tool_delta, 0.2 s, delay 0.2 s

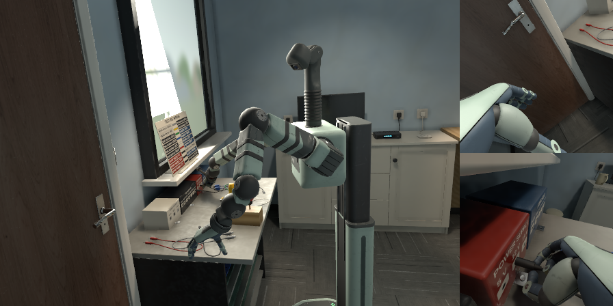R -218 701 1932, -60 78 18, 37 7 92, 2, tips 13 30 89, 16 52 91, 6 37 58, -8 34 52. L -112 548 926, 2 99 17, 99 0 -15, 81, tips 13 10 103, 18 -89 104, 3 -90 105, -11 -90 102. Base. Camera 739, -2 25 97, 100 8 0

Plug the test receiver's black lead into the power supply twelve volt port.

R502498502500500500509t501494502i498505500m500499506r500500504 L500499501500500500500 B500500500
